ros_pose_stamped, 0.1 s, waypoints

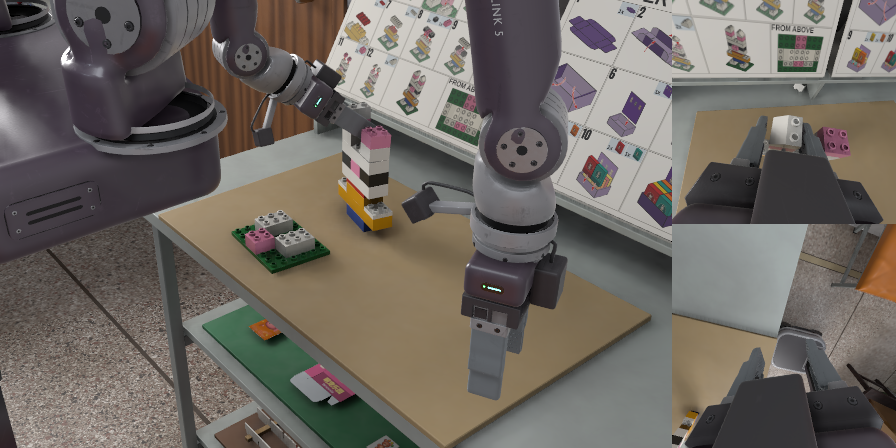R 252 -438 160, -1 1 -100, -90 -44 0, 60. L 507 65 155, 76 -21 -62, -26 -96 0, 46. Base. Camera -222 -811 639, 53 68 -50, 79 -62 -1
right_pose: {position: {x: 0.2516, y: -0.4375, z: 0.1601}, orientation: {x: -0.848, y: 0.531, z: 0.004, w: 0.001}}
right_gripper: {position: 0.0605}
left_pose: {position: {x: 0.5074, y: 0.0650, z: 0.1554}, orientation: {x: 0.892, y: -0.118, z: 0.432, w: 0.060}}
left_gripper: {position: 0.0464}
base: {forward: 0.0000, left: 0.0000, turn_left: 0.000}

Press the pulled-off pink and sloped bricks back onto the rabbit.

right_pose: {position: {x: 0.2517, y: -0.4375, z: 0.1601}, orientation: {x: -0.848, y: 0.531, z: 0.004, w: 0.001}}
left_pose: {position: {x: 0.5102, y: 0.0653, z: 0.1594}, orientation: {x: 0.904, y: -0.120, z: 0.406, w: 0.056}}
base: {forward: 0.0005, left: 0.0000, turn_left: 0.000}
